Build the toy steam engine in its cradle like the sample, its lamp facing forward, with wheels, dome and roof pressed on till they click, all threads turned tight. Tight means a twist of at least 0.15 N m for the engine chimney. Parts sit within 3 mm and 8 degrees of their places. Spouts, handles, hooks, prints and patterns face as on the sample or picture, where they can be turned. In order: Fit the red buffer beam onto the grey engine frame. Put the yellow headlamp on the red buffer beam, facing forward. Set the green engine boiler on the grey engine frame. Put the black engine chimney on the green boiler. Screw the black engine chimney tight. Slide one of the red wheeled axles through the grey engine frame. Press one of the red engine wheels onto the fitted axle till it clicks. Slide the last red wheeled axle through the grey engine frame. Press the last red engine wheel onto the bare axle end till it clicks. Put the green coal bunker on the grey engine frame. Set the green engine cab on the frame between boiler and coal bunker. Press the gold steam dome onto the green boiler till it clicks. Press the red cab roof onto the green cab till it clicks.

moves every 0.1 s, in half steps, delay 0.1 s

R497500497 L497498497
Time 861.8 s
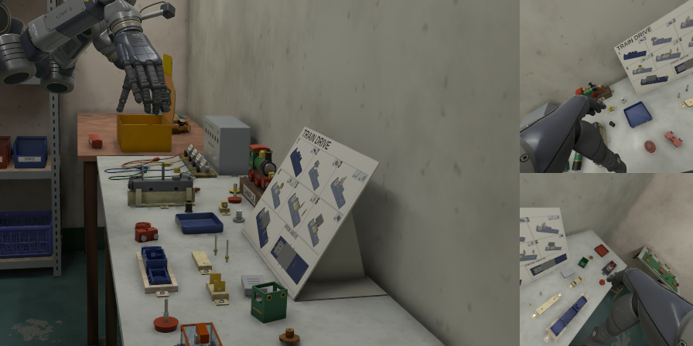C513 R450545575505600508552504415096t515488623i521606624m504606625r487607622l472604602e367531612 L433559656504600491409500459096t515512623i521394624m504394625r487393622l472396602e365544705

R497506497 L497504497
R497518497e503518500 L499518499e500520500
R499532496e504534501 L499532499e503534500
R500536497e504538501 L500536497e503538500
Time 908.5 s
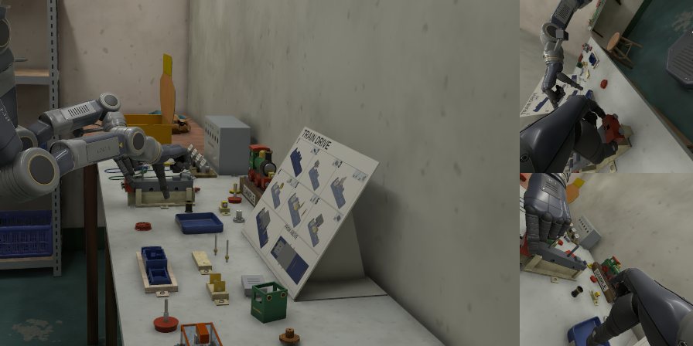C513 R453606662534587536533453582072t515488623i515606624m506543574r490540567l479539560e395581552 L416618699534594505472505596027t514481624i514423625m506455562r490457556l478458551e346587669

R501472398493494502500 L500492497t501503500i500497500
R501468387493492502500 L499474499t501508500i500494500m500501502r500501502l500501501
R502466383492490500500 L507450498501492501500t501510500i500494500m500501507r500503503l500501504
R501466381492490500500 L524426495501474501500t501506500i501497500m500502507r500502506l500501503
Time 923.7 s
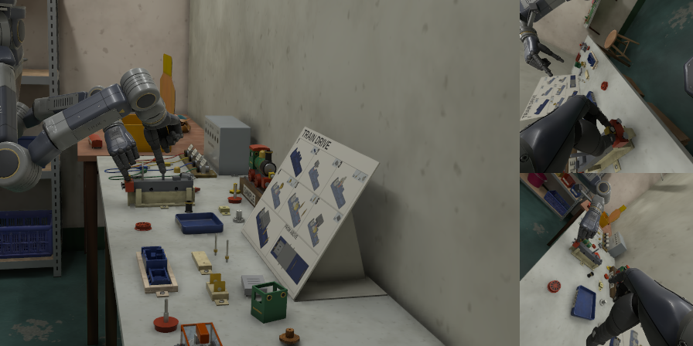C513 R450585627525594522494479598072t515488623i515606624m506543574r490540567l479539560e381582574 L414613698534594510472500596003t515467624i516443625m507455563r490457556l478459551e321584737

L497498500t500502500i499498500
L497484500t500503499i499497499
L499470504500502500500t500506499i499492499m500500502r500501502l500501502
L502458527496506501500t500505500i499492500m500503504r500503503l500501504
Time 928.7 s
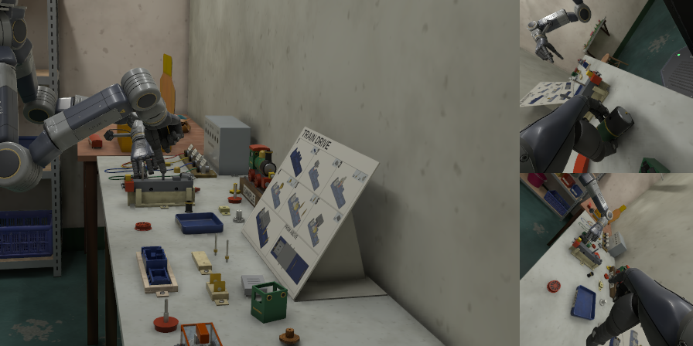C513 R451584627525594522494479598072t515488623i515606624m506543574r490540567l479539560e381582574 L420628737527596488495514599037t515478624i524426625m506426625r490460564l479461558e336573752

L500466494t501485497r500500497
L505440480500496500500r500500497l501499498
L512420462500490500500i499508499r500500497l500500498e493492510
L517414445500488500500
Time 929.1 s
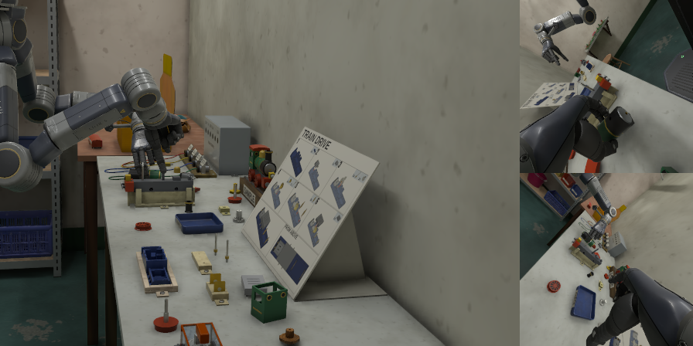C513 R451584627525594522494479598072t515488623i515606624m506543574r490540567l479539560e381582574 L421618733527596489493514599036t515478624i523427625m507427625r490460560l479460555e335573753

L523416430500488500500t501484496r500499497l500500498
L525422422500488500500
L527428417500486500500
L527440417499484499500r499499499l500499499e533492504
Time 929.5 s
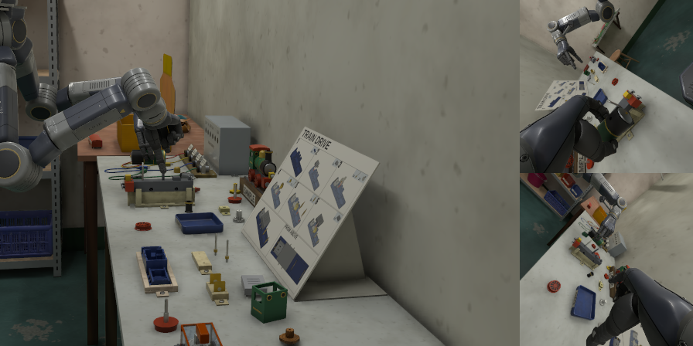C513 R451584627525594522494479598072t515488623i515606624m506543574r490540567l479539560e381582574 L426600718527596492484513598036t515478624i523427625m507427625r490459557l479460552e337572754

L525458422499486499500
L516486443499490499500
L506508470499492499500r500498499l500499499
L501510487
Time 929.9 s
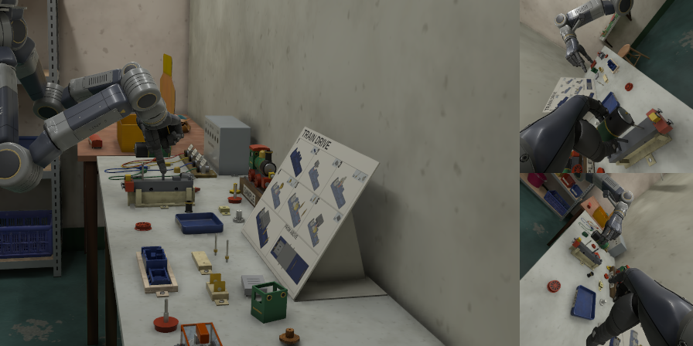C513 R451585627525594522494479598072t515488623i515606624m506543574r490540567l479539560e381582574 L431594703529596494474514596036t515478624i523427625m507427625r490459557l478459552e343571754

hold
L499500501
hold
hold
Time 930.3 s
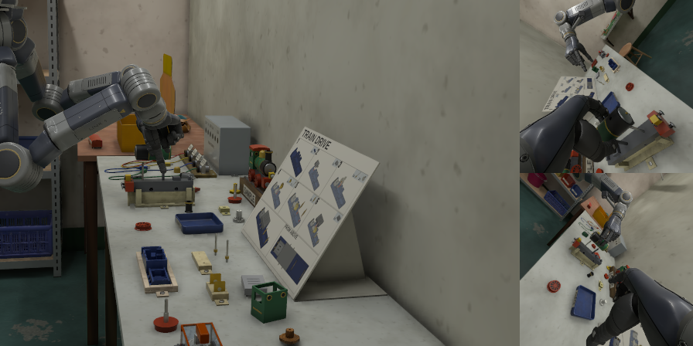C513 R451584627525594522494479598072t515488623i515606624m506543574r490540567l479539560e381582574 L431595703529596494473514595036t515478624i523427625m507427625r490457556l478458551e343572753

hold
L496500501
L497504503
L499506504
hold
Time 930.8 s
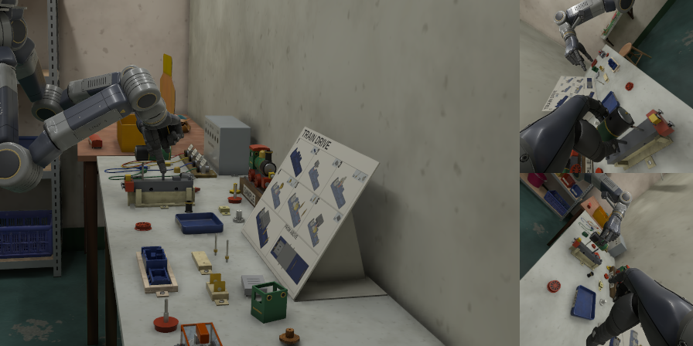C513 R451584627525594522494479598072t515488623i515606624m506543574r490540567l479539560e381582574 L431596703529596494473514595036t515478624i523427625m507427625r490457556l478458551e343572752

L497504500499500499500
L497508500
L497510500
L499510499
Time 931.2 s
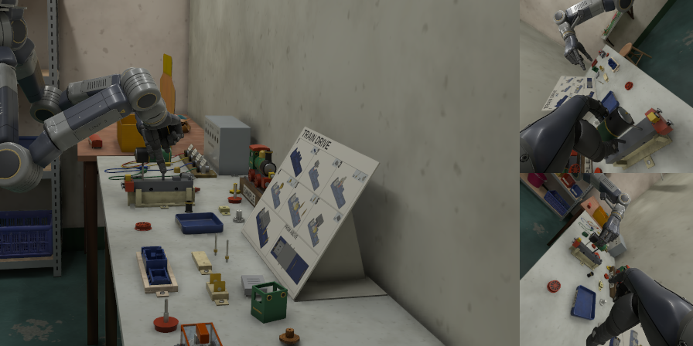C513 R451585627525594522494479598072t515488623i515606624m506543574r490540567l479539560e381582574 L431597703529595493474515595036t515478624i523427625m507427625r490457556l478458551e342573752

L499510499
L497510500
L497510500
L497510500
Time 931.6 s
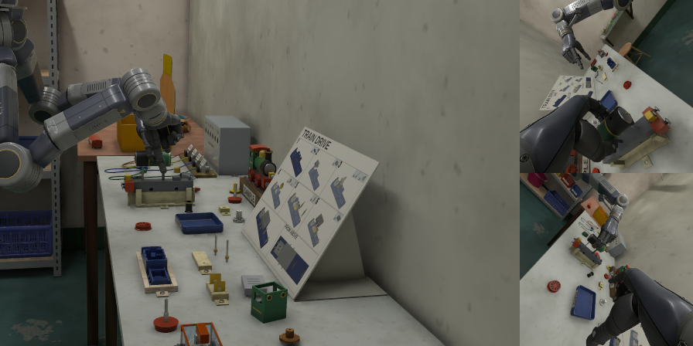C513 R451585627525594522494479598072t515488623i515606624m506543574r490540567l479539560e381582574 L431600703529595493474515595036t515478624i523427625m507427625r490457556l478458551e341574751

L497510500
L500508500
L500508500
L497510500
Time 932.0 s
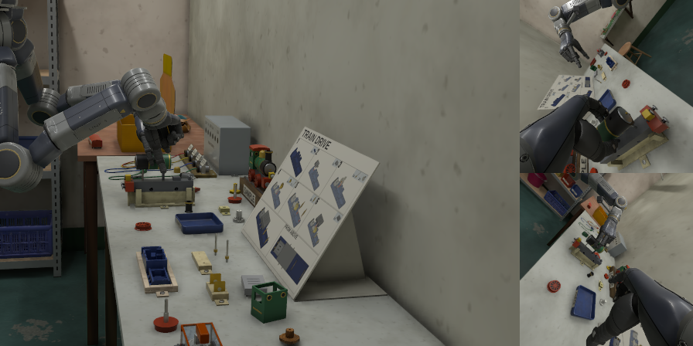C513 R451584627525594522494479598072t515488623i515606624m506543574r490540567l479539560e381582574 L431602703529595493474515595036t515478624i523427625m507427625r490457556l478458551e341575750

L497510500
L497510500
L497510500m499508498
L499510499
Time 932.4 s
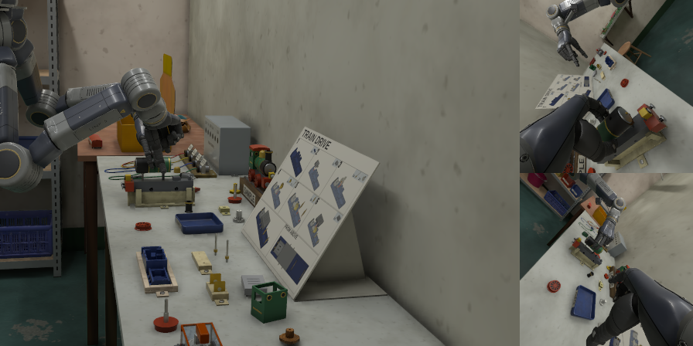C513 R451585627525594522494479598072t515488623i515606624m506543574r490540567l479539560e381582574 L431605703529595493474515595036t515478624i523427625m507427625r490457556l478458551e340576749

L499510499
L497510500
L497510500
L497510500
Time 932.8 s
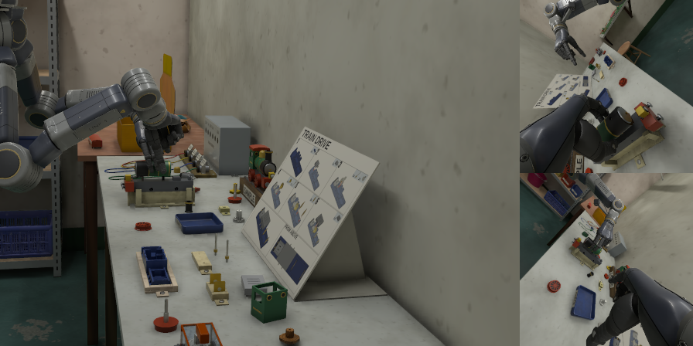C513 R451585627525594522494479598072t515488623i515606624m506543574r490540567l479539560e381582574 L431607703529595493474515595036t515478624i523427625m506427625r490457556l478458551e339576748

L500510500
L500510500
L499508499e501496504
L497510500e500496503
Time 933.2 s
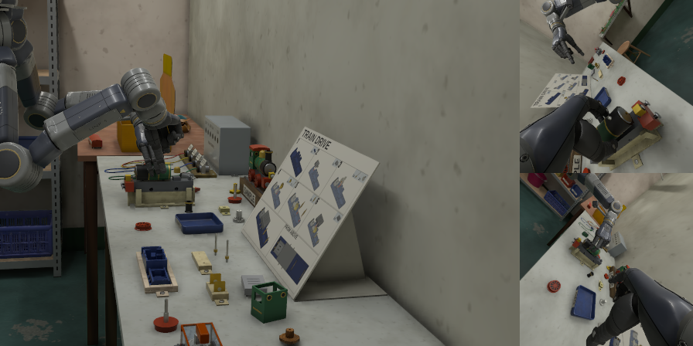C513 R451584627525594522494479598072t515488623i515606624m506543574r490540567l479539560e381582574 L431610703529595493474515595036t515478624i523427625m506427625r490457556l478458551e339577747

L497510500
L497510500
L497514500
L497518500
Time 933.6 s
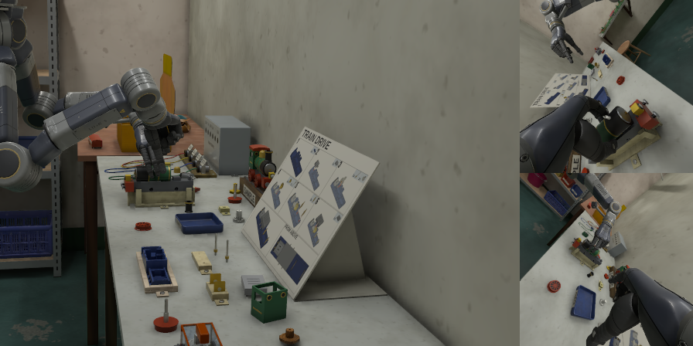C513 R450584627525594522494479598072t515488623i515606624m506543574r490540567l479539560e381582574 L431611703530595493474515595036t515477624i523427625m506427625r490457556l478458551e338577747

L499498501
hold
hold
hold
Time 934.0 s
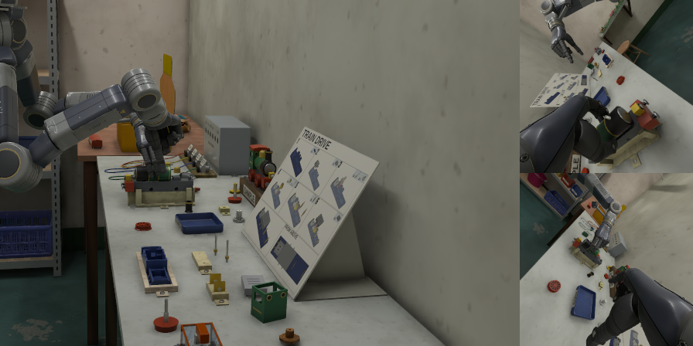C513 R451585627525594522494479598072t515488623i515606624m506543574r490540567l479539560e381582574 L431611703529595493474515595036t515478624i523427625m506427625r490457556l478458551e339577747

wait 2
Lt500491498i500505499m500505499
L499498499t500499500i500501500m500501500
Lt500501500i500499500m500499500
L497496500t500502500i500497500m500497500
L497482500t500503500i500496500m500496500
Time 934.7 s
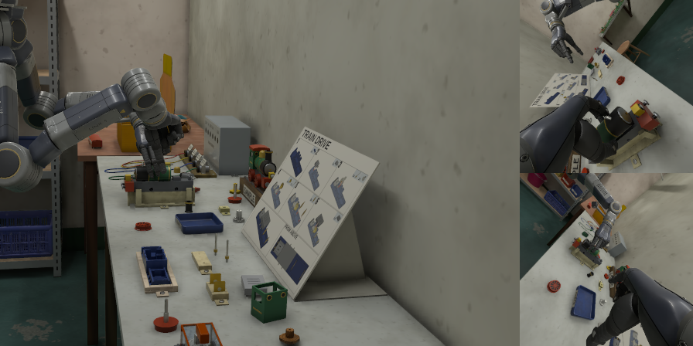C513 R451585627525594522494479598072t515488623i515606624m506543574r490540567l479539560e381582574 L431610703529595493474515595039t515480624i523426625m506426625r490457556l478458551e339577747

L500462500t500506500i500495500m500495500r500501502l500501501
L510436493501494504500r500503503l500502504
L525424485502486510500r500502506l501503504
L556452471502478518500r500500504l501501505e585452521
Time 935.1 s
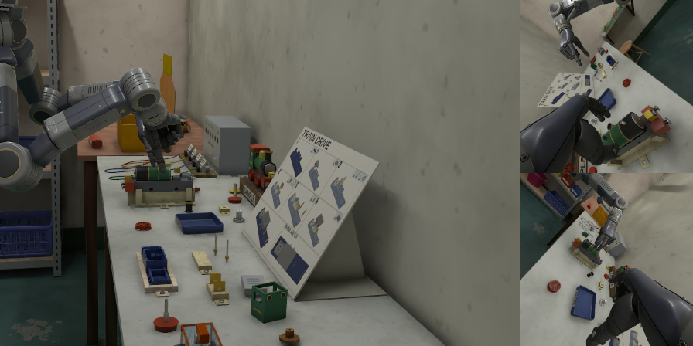C513 R450584627525594522494479598072t515488623i515606624m506543574r490540567l479539560e381582574 L433600702527596495470513594050t515485624i523421625m506420625r490459558l478460553e342574750

L583492457502470524500r500500503
L592530453502466524500t500501501r500500502l500500503
L588560454500468523500r500500502
L567582465499472518500r500500502l500500502
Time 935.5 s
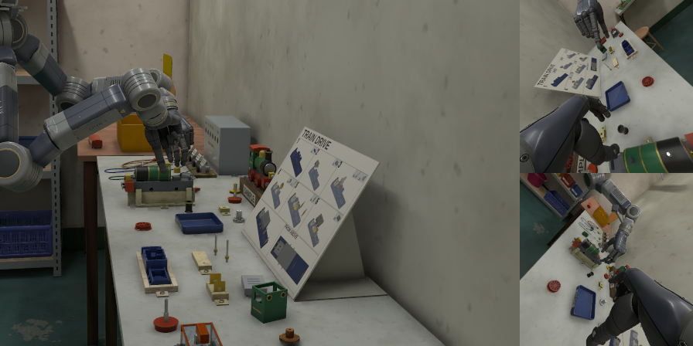C513 R451585627525594522494479598072t515488623i515606624m506543574r490540567l479539560e381582574 L450601693510600501448504585051t515486624i523420625m506420625r490459563l478461558e363565749

L545588477499478513500r500500502
L522572488499486507500r500500502
L506550497e508506486
L499526501500498500500r500501501
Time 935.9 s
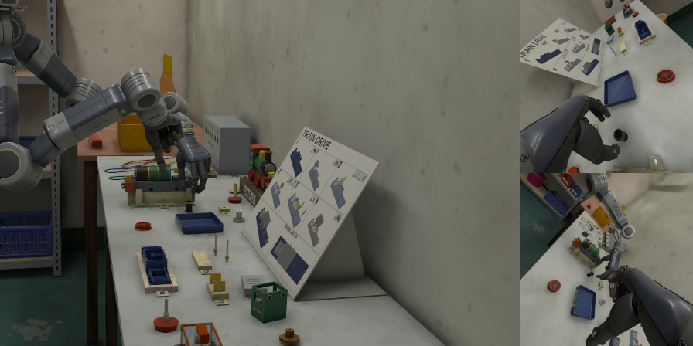C513 R451585627525594522494479598072t515488623i515606624m506543574r490540567l479539560e381582574 L459617688500600501437499577051t515487625i523420625m506420625r490459565l478461559e373565739

hold
hold
hold
L497508503t500491500i500505500m500508500
L497520503t500490500m500510500
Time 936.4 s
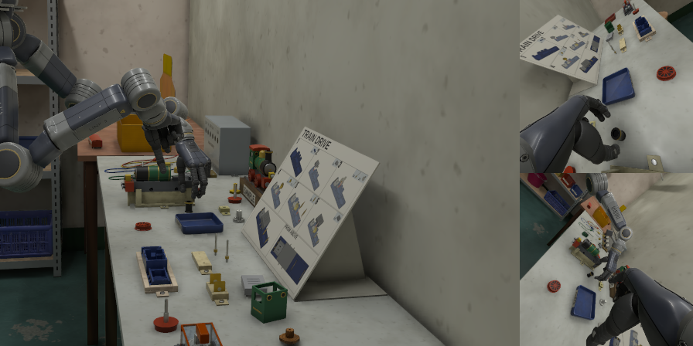C513 R451585627525594522494479598072t515488623i515606624m506543574r490540567l479539560e381582574 L459620689500600501436499577051t515486625i523421625m506420625r490460566l478461559e373565739

L497536500499500499500t500495500i500505500m500505500
L497546500t500496500i500505500m500504500
L497538503i500505500
L499522501t500497499i500501500
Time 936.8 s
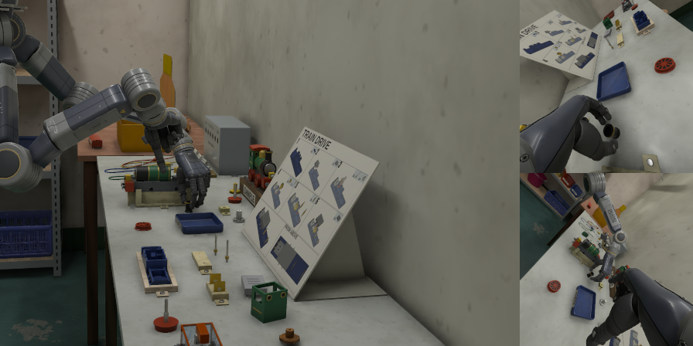C513 R451585627525594522494479598072t515488623i515606624m506543574r490540567l479539560e381582574 L459628689500600500436500577035t515478625i523428625m506429625r490460566l478461559e372567737

L497510500t501491498i500503500m500505499r500499498l501500499
Lt500500499i500501500m501500500r500499500l501500501
L497498500t500502500r500500501
Lm500498500l500500501
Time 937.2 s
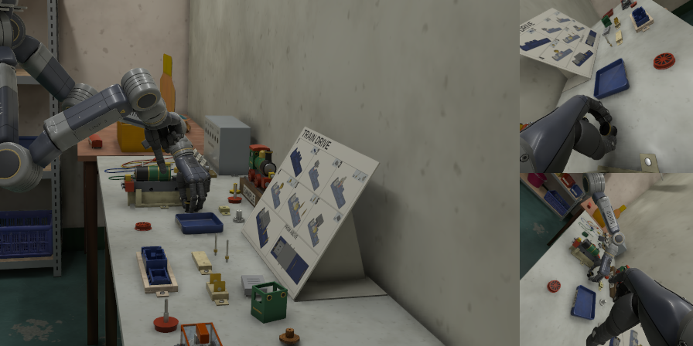C513 R451585627525594522494479598072t515488623i515606624m506543574r490540567l479539560e381582574 L459630689500600500436500577027t515473624i523430625m506432625r490459565l479461559e372568736

Lt500498501i500504500m500504500
Lt500489500i500512500m500512500
Lt500489500i500512500
Lt500497499i500502499m500501499r500500499
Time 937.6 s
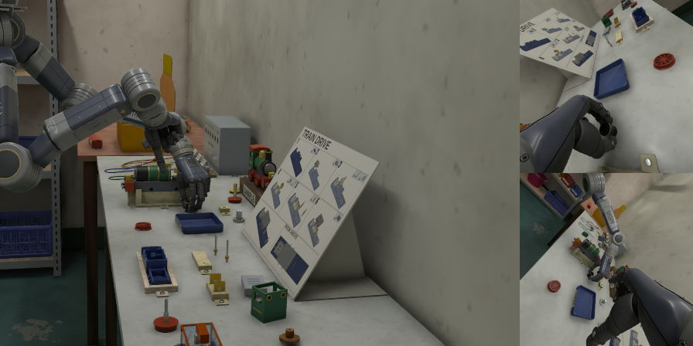C513 R451585627525594522494479598072t515488623i515606624m506543574r490540567l479539560e381582574 L459630689500600500436500577022t515472624i524435626m507435625r490460566l479461560e372568736

Lt501494498i500501499m499501498r500500498l500500498
Lt501489496i499503498m499503497r500500497
L497496500r500500497l501500497
L497484500500498500500t501492498i499505498m500504499r500500497
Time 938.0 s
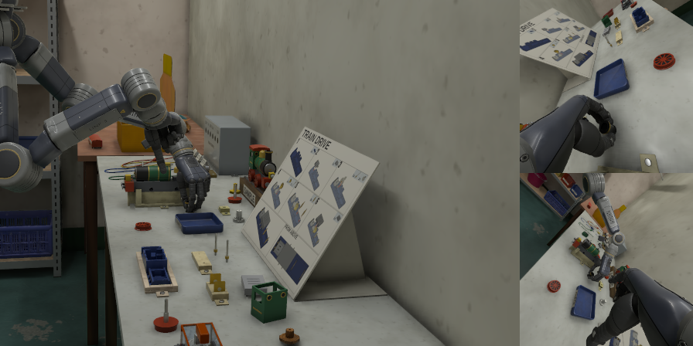C513 R451585627525594522494479598072t515488623i515606624m506543574r490540567l479539560e381582574 L459630689500600500436500577013t515466623i524438625m506439624r490460564l479461558e372568736

L496466501500494500500r500500497l501499497
L492448503500486500500r500500497
L487438504500476500500t500492498i499505499r500500497l500500498e485494527
L480436506500468500500r500500497l500500498e479496527
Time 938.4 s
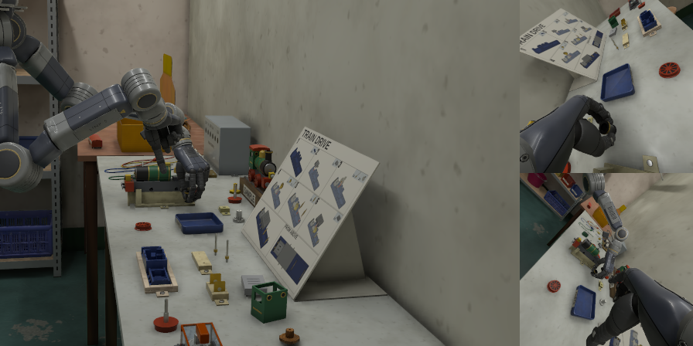C513 R451585627525594522494479598072t515488623i515606624m506543574r490540567l479539560e381582574 L458622689500600500430500572013t515467623i524439625m506439624r490460561l479460555e371568738

L475440509500464500500
L469444509499460501500m500504499r500499498l500499498
L465448511499456501500
L461448512501452501500
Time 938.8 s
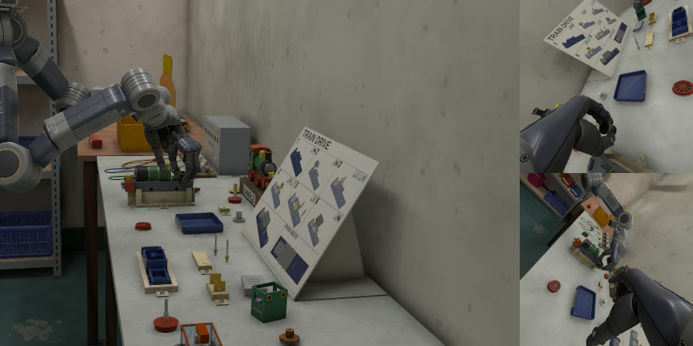C513 R451585627525594522494479598072t515488623i515606624m506543574r490540567l479539560e381582574 L453609691500600500413500549013t515467624i523439625m506439625r491460558l479459552e365569743

L458450512501448501500t501491498m500505498r499499499l500499499
L454452514500444500500
L449456518499440501500e486516489
L447462518499436501500r500499499e494512486
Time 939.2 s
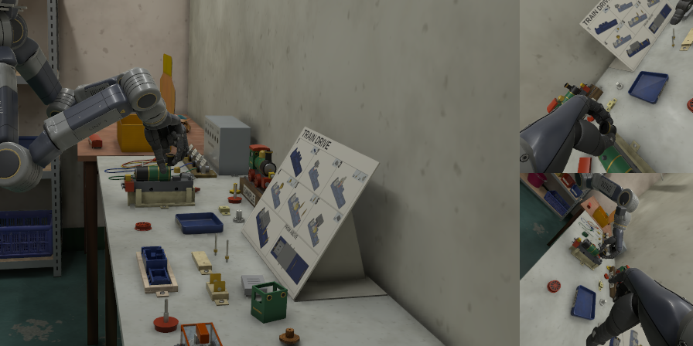C513 R451585627525594522494479598072t515488623i515606624m506543574r490540567l479539560e381582574 L445599694501600500401501515012t515467624i523439625m506440625r490459557l478458551e358573743

L445468517501436501500
L444478515501436501500
L447490515500434503500
L454506514500438503500
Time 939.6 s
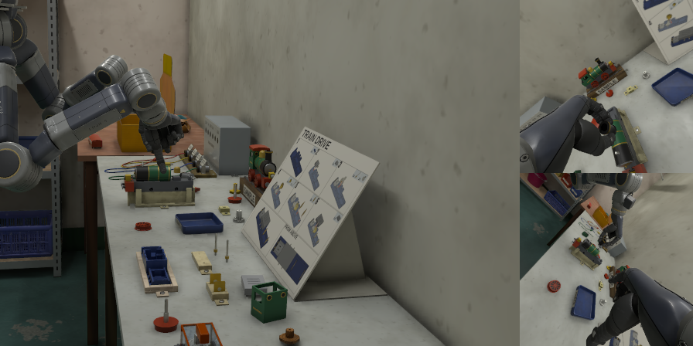C513 R451585627525594522494479598072t515488623i515606624m506543574r490540567l479539560e381582574 L432591699501600499408501461012t515467624i523439625m506440625r490458556l478458551e357577738

L461520512500444503500e505512474
L473528508500460503500e501508482
L487528502501476501500t500493498m500504498r500499499
L494516500501490501500t499495498i500504499m500503498r500499500
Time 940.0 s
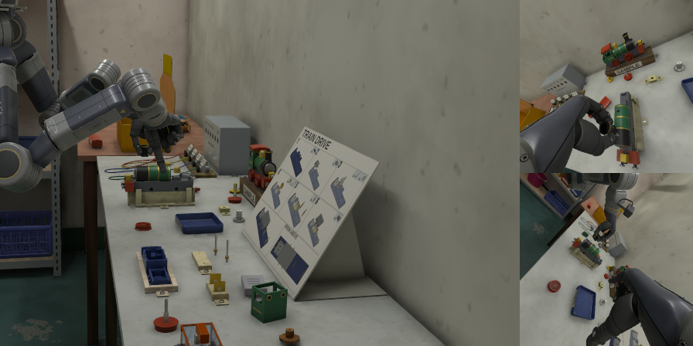C513 R451584627525594522494479598072t515488623i515606624m506543574r490540567l479539560e381582574 L425596701500600499428500430012t515467624i523439625m506440625r490458556l478458551e356580733

L497504500501498501500
L497500500i500503499m500503499
hold
hold
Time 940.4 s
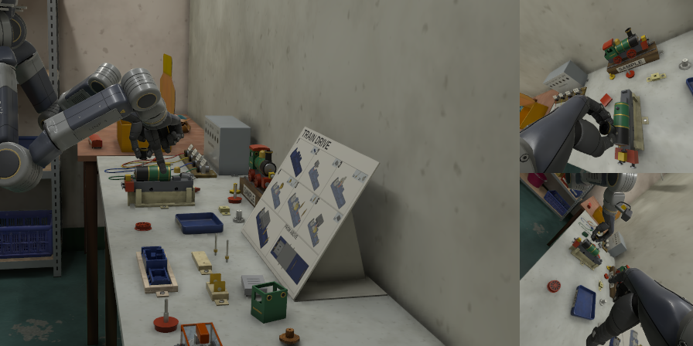C513 R451585627525594522494479598072t515488623i515606624m506543574r490540567l479539560e381582574 L425597701500600500430500428013t514468624i524439625m506440624r490457556l478458551e356580732

hold
L499502501
L497504500
L497506500t501494499
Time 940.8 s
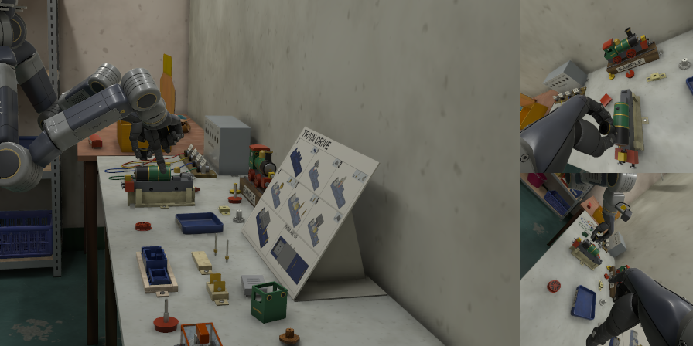C513 R451585627525594522494479598072t515488623i515606624m506543574r490540567l479539560e381582574 L425597701500600500430500429013t514467624i524439625m506440625r490457556l478458551e356581732

L497508500
L497510500
L497508500
L497508500
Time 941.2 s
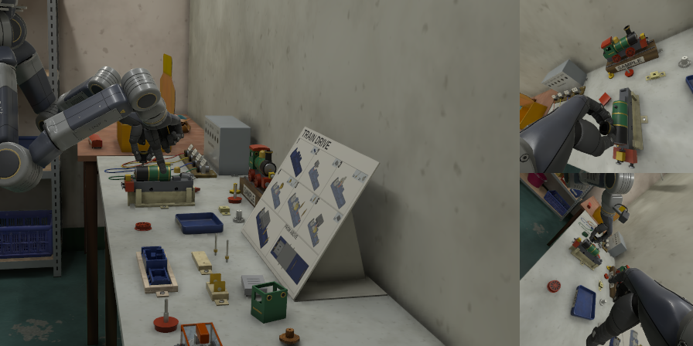C513 R451585627525594522494479598072t515488623i515606624m506543574r490540567l479539560e381582574 L425600701500600500430500429013t515467624i524439625m506440625r490457556l478458551e355581731

L499508501
L499508501
L497508500
L497506500
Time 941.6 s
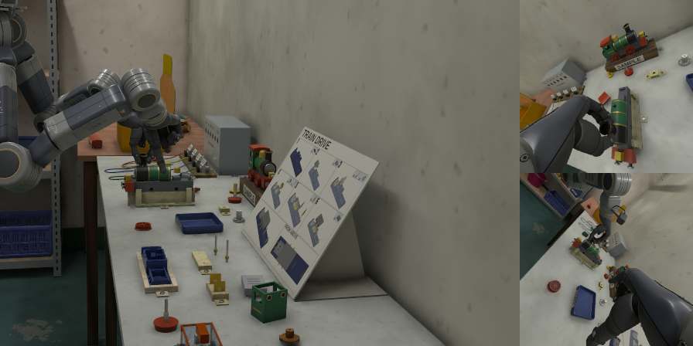C513 R451584627525594522494479598072t515488623i515606624m506543574r490540567l479539560e381582574 L424601701500600500430500429013t515468624i524439625m506440625r490457556l478458551e353582731

Lt501492498
Lt501491497m500504498
Lt502490497i499503499
hold
L499500501
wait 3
L500502500500504500500
L500502500500514500500
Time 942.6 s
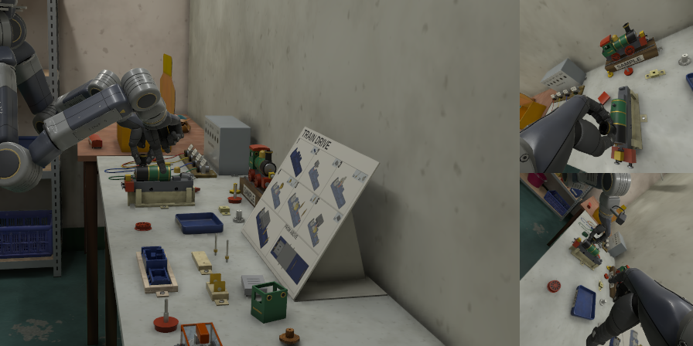C513 R451585627525594522494479598072t515488623i515606624m506543574r490540567l479539560e381582574 L424602701500600500430500429012t515467624i524439625m506440624r490457556l478458551e353582731

L499502501500532500500
L499502501500552500500
L499502501500580500500e441498538
L499504501500602500500t500491498
